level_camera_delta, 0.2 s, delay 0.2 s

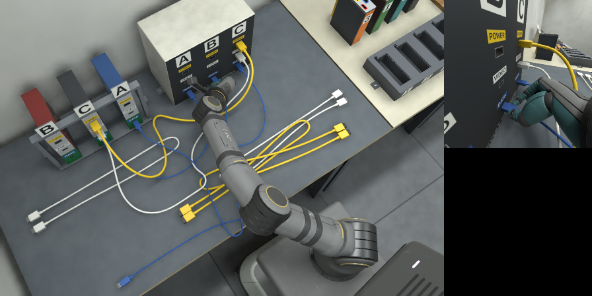R -17 1081 660, -34 76 56, 86 0 51, 3, tips 13 29 104, 13 50 105, 5 38 52. Base. Camera 1127, 0 92 38, 100 0 0

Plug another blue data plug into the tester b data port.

R502500499500499500497t508531484i507469482m500500500 B500500500
